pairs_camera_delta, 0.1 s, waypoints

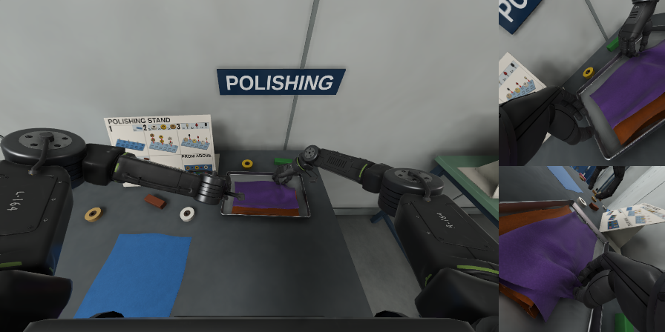R 146 75 755, -2 60 80, -100 -4 1, 9, tips 13 32 102, 17 51 104, 4 55 104, -11 52 102, -23 54 92. L -83 103 614, 1 67 74, -4 74 -67, 20, tips 13 -23 104, 18 -56 105, 4 -56 105, -11 -56 102, -23 -58 92. Base. Head 0 48. Camera 629, 0 -67 -74

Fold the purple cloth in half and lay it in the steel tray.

R: position x=+1 y=+1 z=+0 rotation rx=+0.1 ry=+0.2 rz=+0.3 grip=+1 thumb thumb_x=+0 thumb_y=-2 thumb_z=+1 index index_x=+0 index_y=+0 index_z=+0 middle middle_x=+0 middle_y=-1 middle_z=+0 ring ring_x=+0 ring_y=-1 ring_z=+0 little little_x=+0 little_y=+0 little_z=+0 | L: position x=+0 y=+0 z=+0 rotation rx=+0.7 ry=-0.1 rz=+0.1 grip=+1 thumb thumb_x=+0 thumb_y=+0 thumb_z=+0 middle middle_x=+0 middle_y=+0 middle_z=+0 ring ring_x=+0 ring_y=+0 ring_z=+0 little little_x=+1 little_y=+0 little_z=+0 | base forward=+0 left=+0 turn_left=+0.0 | head pan=-0.5 tilt=-0.1
